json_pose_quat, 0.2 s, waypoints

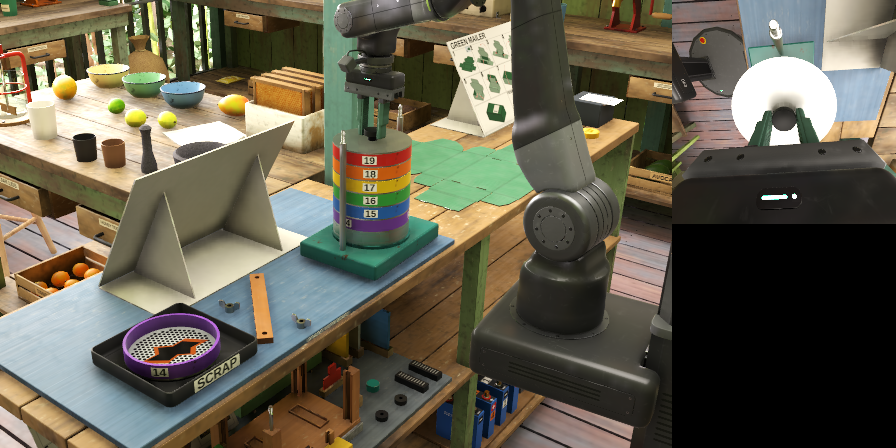R 511 -132 278, 1 6 -100, 100 -6 0, 33. Camera -261 1218 796, 49 -77 -42, -84 -54 0
{"arm": {"position": [0.511, -0.132, 0.278], "rotation": [0.019, -0.729, -0.684, -0.022], "gripper": 0.033}}

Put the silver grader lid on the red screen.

{"arm": {"position": [0.511, -0.132, 0.277], "gripper": 0.056}}
